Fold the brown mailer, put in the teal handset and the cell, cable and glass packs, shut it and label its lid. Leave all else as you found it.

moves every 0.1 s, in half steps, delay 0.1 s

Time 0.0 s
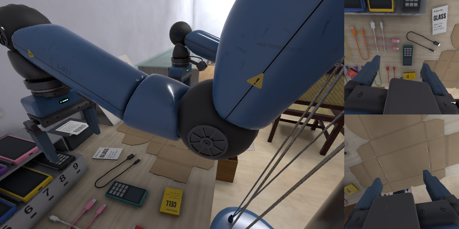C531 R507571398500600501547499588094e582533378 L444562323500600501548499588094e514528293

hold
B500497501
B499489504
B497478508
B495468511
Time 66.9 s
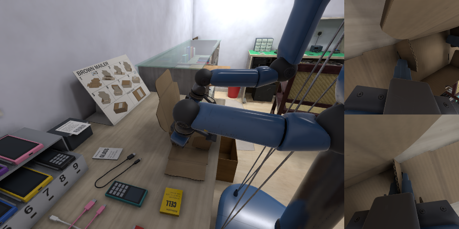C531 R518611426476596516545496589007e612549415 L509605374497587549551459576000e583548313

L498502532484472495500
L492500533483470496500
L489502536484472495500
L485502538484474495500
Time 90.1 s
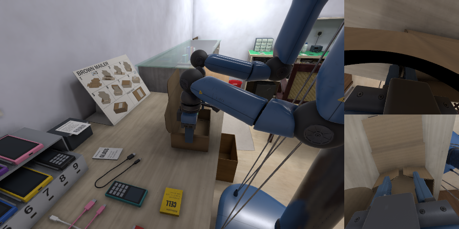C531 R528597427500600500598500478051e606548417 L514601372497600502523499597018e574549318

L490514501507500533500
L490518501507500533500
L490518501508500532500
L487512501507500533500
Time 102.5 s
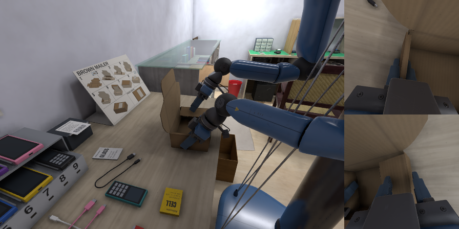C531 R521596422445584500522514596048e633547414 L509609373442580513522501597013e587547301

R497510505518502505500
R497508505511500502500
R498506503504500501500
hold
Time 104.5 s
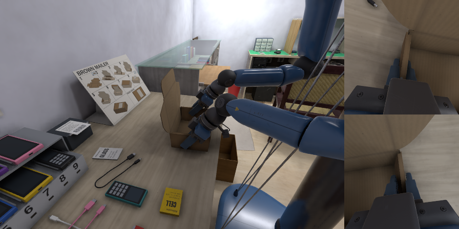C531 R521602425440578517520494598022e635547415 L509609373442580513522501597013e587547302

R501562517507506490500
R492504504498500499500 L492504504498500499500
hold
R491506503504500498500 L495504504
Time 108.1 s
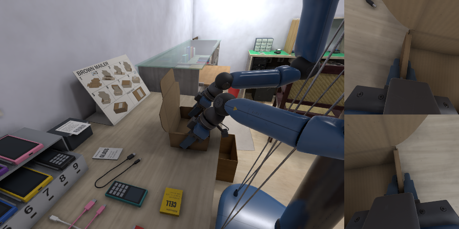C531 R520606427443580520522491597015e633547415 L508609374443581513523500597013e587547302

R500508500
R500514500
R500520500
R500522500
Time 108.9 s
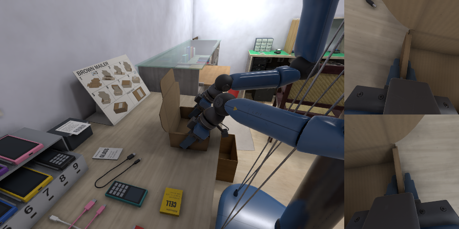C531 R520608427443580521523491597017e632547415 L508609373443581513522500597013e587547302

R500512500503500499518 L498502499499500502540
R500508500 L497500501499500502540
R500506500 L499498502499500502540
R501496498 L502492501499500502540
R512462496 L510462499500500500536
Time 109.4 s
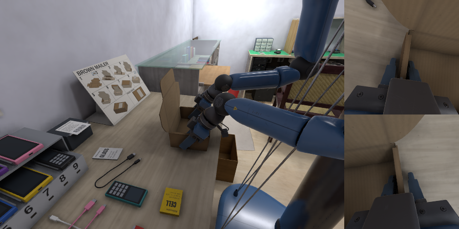C531 R520609427444580521522490597035e632547415 L508608374443581513523501597034e587547302

R527428496502502501500 L519428496
R531414504502504501500 L523416491
R528418516501510503500 L518424483499498497500
R527432542497518505500 L500442464499498487500
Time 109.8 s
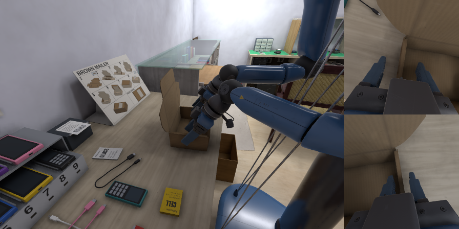C531 R526594427444580523524490596034e639546416 L512593372443581513523500597070e589546297

R529444569497524505500 L484462441497500479500
R530454582497528505500 L475476429497500476500
R534458582496530507500 L471484424497498476500
R537458582497530508500 L462494427497498476500
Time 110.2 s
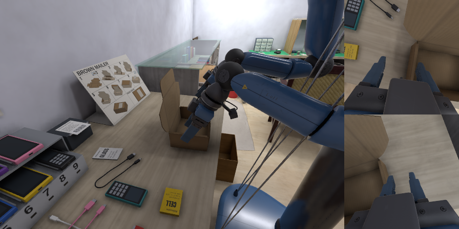C531 R533582442446578530542494590034e643545410 L508585359456589511522499598070e594546302

R541456582499532504500 L453502433495498478500
R546460583502534504500 L444506436495498478500
R548462584505536503500 L438506438494500480500
R549462585505536503500 L438504435494500480500
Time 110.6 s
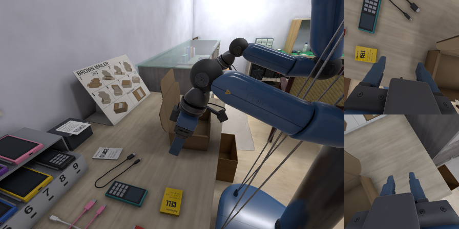C531 R543572460451576543563497578034e643544403 L498585344472596509521497598070e584548313

R550460584508536503500 L439502436494500480500
R554458581508536503500 L435506445493502481500
R557456581506536502500 L430514457493504481500
R555460580506536502500 L424518467494506484500
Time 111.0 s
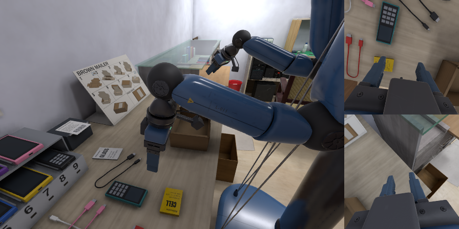C531 R553564476461573556579496561034e639545400 L485586332486599506522498598070e570548316

R551462579506536502500 L419520473495508485500
R551462582507536500500 L419522480494510487500
R555462584509536501500 L425522486494510487500
R559464585508536503500 L456514495
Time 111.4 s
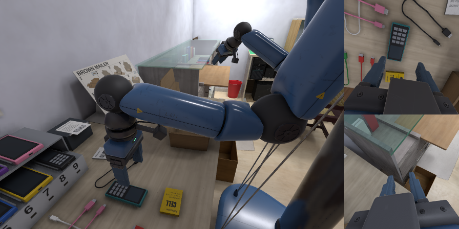C531 R566555496479570568594494534034e628547403 L466592326500600502529498596070e542542318

R562466584506536502500 L487502498498502499500
R563462582506536502500
R561458578506536502500
R560458576506536502500
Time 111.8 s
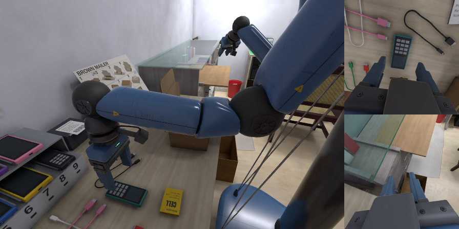C531 R578548511495567574599495511034e620548411 L462593325502600501530498595070e540541318

R560462576506536502500
R563460575506536502500
R563460568506534502500
R542474542504520501500
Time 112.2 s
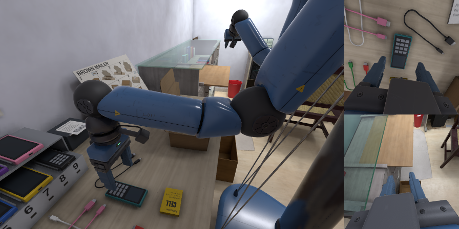C531 R592539528514564576599497484034e612548425 L462593325502600501530499595070e540541318

hold
R503496499503502499500
hold
R498500499500500500500
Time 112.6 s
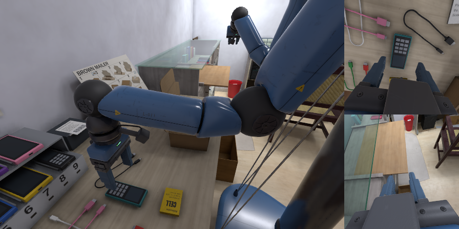C531 R597536533521562575597498475034e611547430 L462593326502600501530499595070e540541318

R498504503497500501500 L500504500
R490514508485498505500 L501518498
R482524510471496507500 L503534495501500503500
R477526509467496507500 L505542496
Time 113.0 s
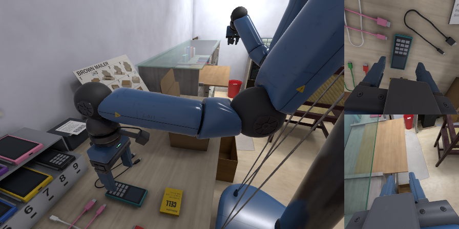C531 R596537534519566573597498476034e610547432 L462595325502600501530499595070e540541318

R475526510464496507500 L505542496501500503500
R477526509464496507500 L504540498
R478524507466496508500 L504540498
R480526506466496508500 L503540499499500502500
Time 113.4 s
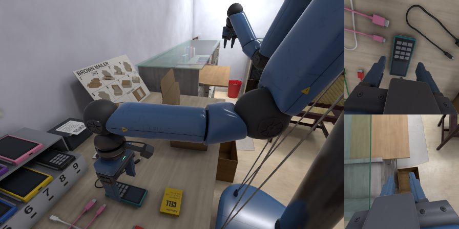C531 R591543536513584553598498479034e606543445 L463604324500600501530499595070e542542318

R482524505468496508500 L503538499
R489514505480498506500 L503522499
R497504501 L500506500
L500500500
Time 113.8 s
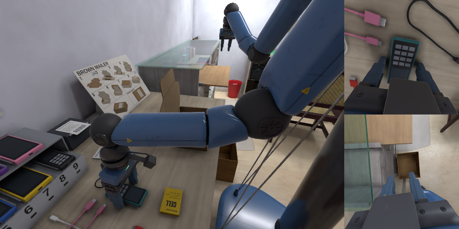C531 R587548537507594534598499482034e604539455 L463612324500600501530499595070e542542318

hold
hold
hold
R502500501
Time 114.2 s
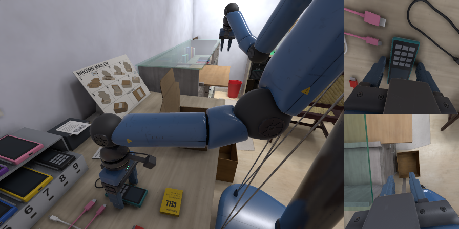C531 R587548537507594533598499482034e604539455 L463612324499600501530499595070e542542318

R503498502 L502498501
hold
hold
R501500498
hold
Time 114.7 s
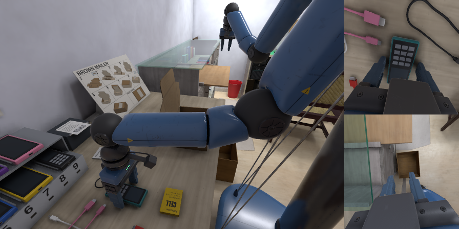C531 R587548537507594533598499482034e604538455 L464612324499600501530499595070e543542318

R512502500504506498500 L500500500500500500474
R533504505509516497500 L500502500
R549506506513522494500
R553506506514524493500 L501500498
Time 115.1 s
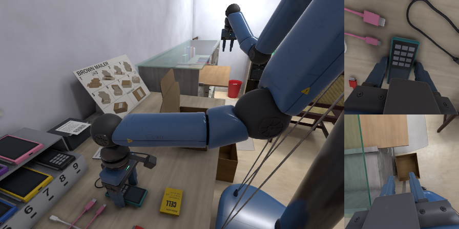C531 R594549538513592538596498472034e606540452 L464612325500600501530499595051e543542318

R553506506516526494500
R553504506516526494500
R552504505514524493500 L507482500500500500492
R551506507514524493500 L519446500
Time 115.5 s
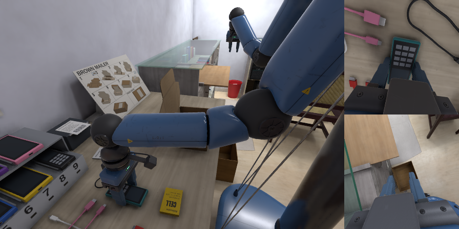C531 R604550539524587544590498456034e608542449 L464612324500600501530499595051e543542318

R552508505514526493500 L534430506500498500500
R554508502514526493500 L548438515
R554508495512526493500 L561448524501496498500
R555504486507526493500 L573456531501496498500
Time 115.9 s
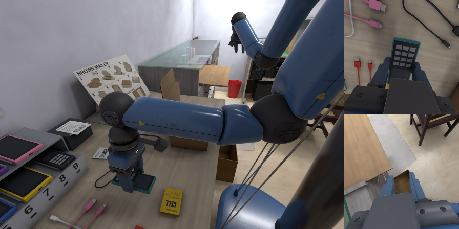C531 R616552540538580547579499439034e610544445 L472598326499600501529500596051e551545318

R558502478504528493500 L580464538500496500500
R557502475503530492500 L580474546501496498500
R556502477503530492500 L577484553501496498500
R556502477502528494500 L575492561499496497500
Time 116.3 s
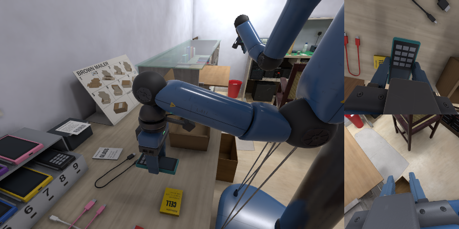C531 R630552534553576538561497421034e612545442 L492591337499600501525499597051e568548317

R556502477502528494500 L570496565501496498500
R556502477502530494500 L567494566500496500500
R555502474502530494500 L556494571500496500500
R555502474503528492500 L543496581
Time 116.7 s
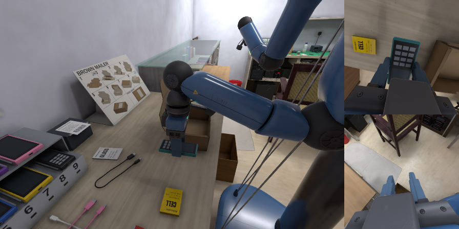C531 R643553529564573526542496409034e614545441 L506590352499600500522500597051e576549316

R554502476503528492500 L531496587
R555502479502530494500 L524498590
R555502479502530494500 L522502591
R555500479502530494500 L523506589
